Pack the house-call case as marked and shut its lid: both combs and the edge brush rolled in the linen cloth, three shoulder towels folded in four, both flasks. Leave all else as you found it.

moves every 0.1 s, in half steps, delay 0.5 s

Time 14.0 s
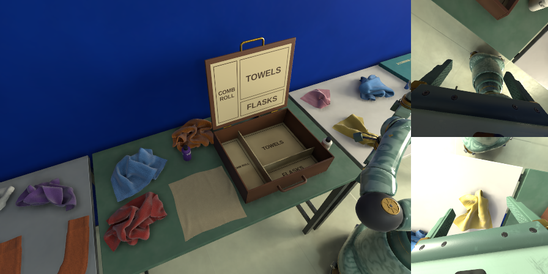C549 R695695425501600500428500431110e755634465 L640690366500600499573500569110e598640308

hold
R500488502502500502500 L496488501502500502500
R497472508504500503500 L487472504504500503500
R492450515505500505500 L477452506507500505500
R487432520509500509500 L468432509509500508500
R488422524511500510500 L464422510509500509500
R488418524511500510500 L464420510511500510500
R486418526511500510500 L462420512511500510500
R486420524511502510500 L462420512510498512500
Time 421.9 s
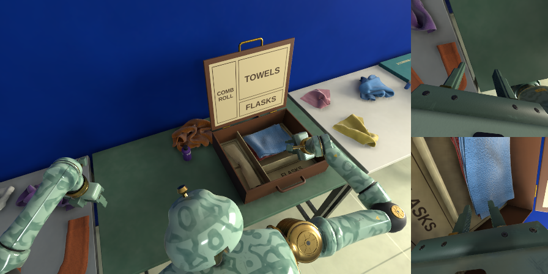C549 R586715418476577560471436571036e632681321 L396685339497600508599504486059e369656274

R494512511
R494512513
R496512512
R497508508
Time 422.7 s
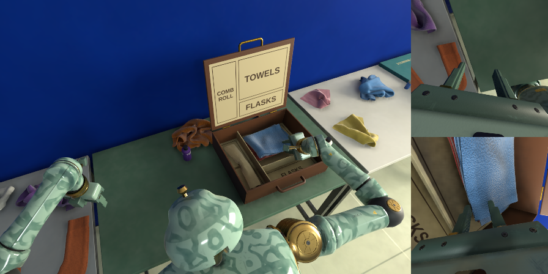C549 R585720422476577560471436571036e631680324 L396685339497600508599504486059e369656274

hold
hold
R500500498490500496509
R501500496481500493518
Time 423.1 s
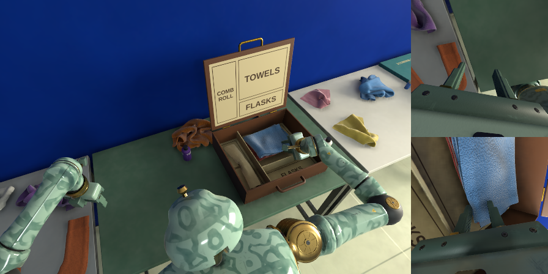C549 R584721423476577560471436571034e631679326 L396685339497600508599504486059e369656274

R501502496475500490500
R501502496477500490500
R500498498487500494500
R500498498
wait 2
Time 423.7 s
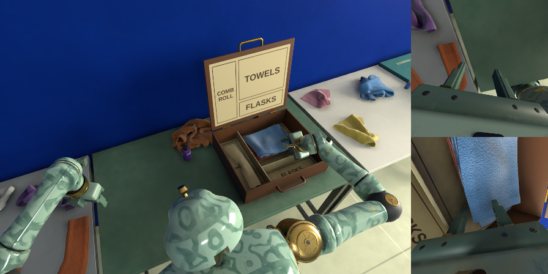C549 R584721423478581554470441575052e630677329 L396685339497600508599504486059e369656274

R500498502508500503496
R499498506515500506492
R497498506519500507500
R497498506519500507500
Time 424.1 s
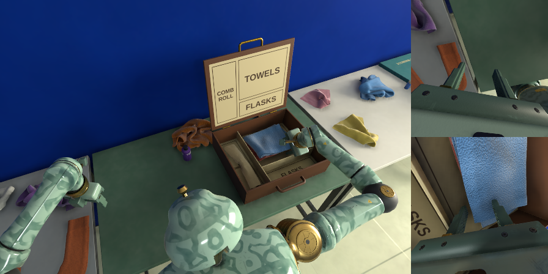C549 R585721422482587545467451581052e628674333 L397685339497600508599504486059e369656274

hold
R502498500504500503500
hold
hold
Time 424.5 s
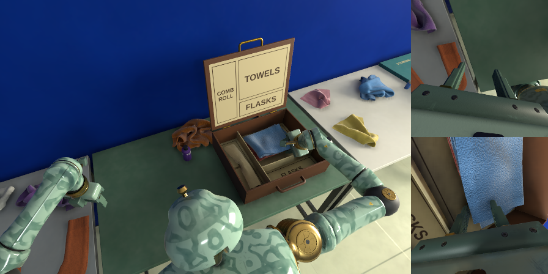C549 R584721423479583551469445577044e629676331 L397685339497600508599504486059e369656274

R500498502506500501497
R500496502512500504493
R500494500511500506500
R500494498510500504497e503516484
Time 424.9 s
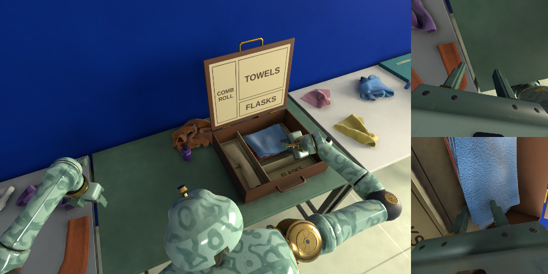C549 R584721424477579557471439573044e630677328 L396685339497600508599504486059e369656274

R500492498
R500490498504500503493
R500490498
R500490500502500500495
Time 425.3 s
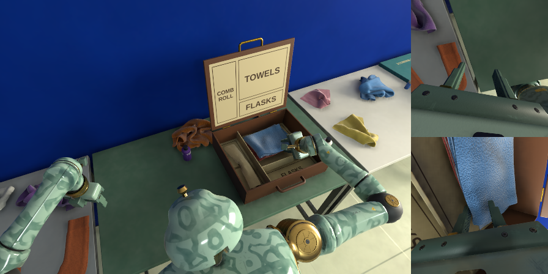C549 R584721424476576561472434570037e630678327 L396685339497600508599504486059e369656274

R500490500502500500500
hold
R500496500
hold
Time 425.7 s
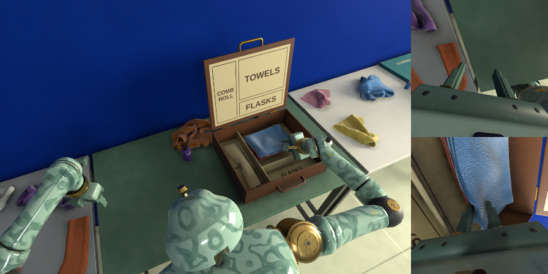C549 R584719424474573564473431567027e631680324 L396685339497600508599504486059e369656274

hold
hold
R500498498500500500497
R501496496500500500508
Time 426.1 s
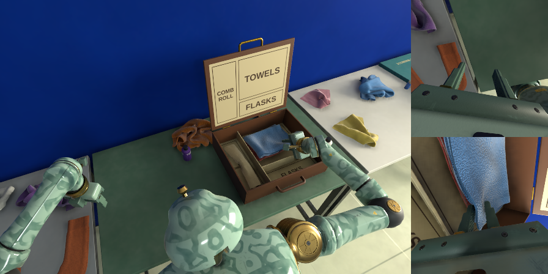C549 R584718424474572564473431567022e631680324 L397685339497600508599504486059e369656274

R501496494
R501494494
R503494496
R503496496
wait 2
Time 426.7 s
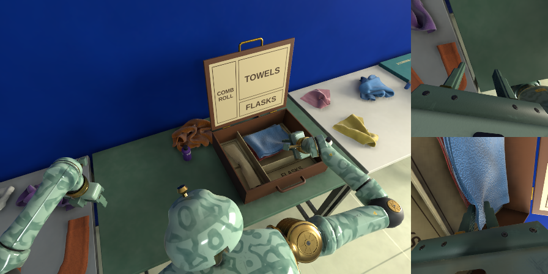C549 R584717424474572564473431567020e631680324 L396685339497600508599504486059e369656274

hold
hold
R500498500500500500493
hold
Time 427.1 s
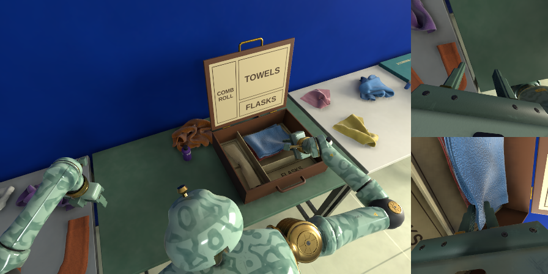C549 R584716423474572564473431567020e631681323 L396685339497600508599504486059e369656274

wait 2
R500500498500500500494
hold
R500498498500500500495
R500498500500500500495
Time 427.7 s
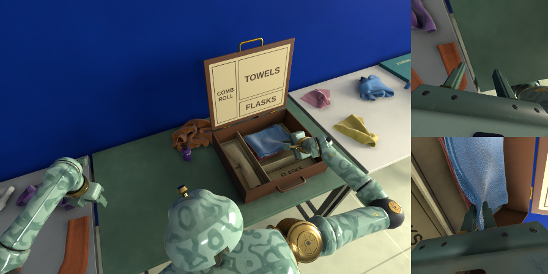C549 R584716423474572564473431567015e631681323 L396685339497600508599504486059e369656274

hold
hold
hold
hold
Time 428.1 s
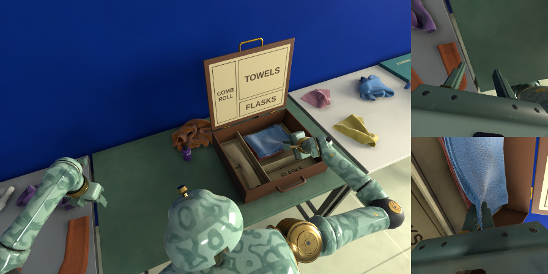C549 R584716423474572564473431567011e631681323 L396685339497600508599504486059e369656274

R500498498500500500510
R500498498500500500508
hold
hold
hold
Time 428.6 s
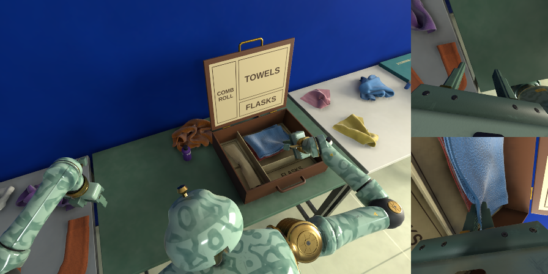C549 R584716423474572564473431567009e631680324 L397685339497600508599504486059e369656274

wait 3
R502498498
R503496496
R503494494
R501492494
R501490494
R501490494
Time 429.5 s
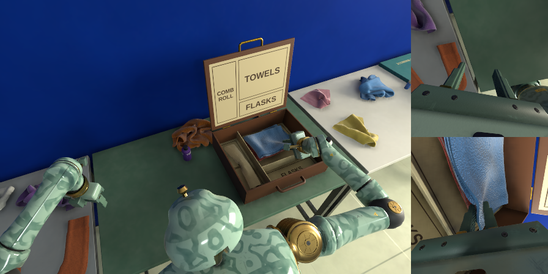C549 R584716423474572564473431567017e631680323 L397685339497600508599504486059e369656274

R501492496
R503494496
hold
hold
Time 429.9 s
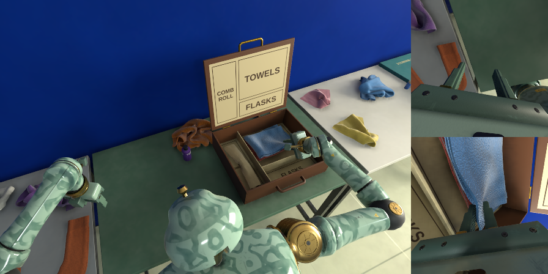C549 R585715422474572564473431567017e631681323 L396685339497600508599504486059e369656274

hold
R500498500498500500500
R498494500494500497497
R498492502488500496509
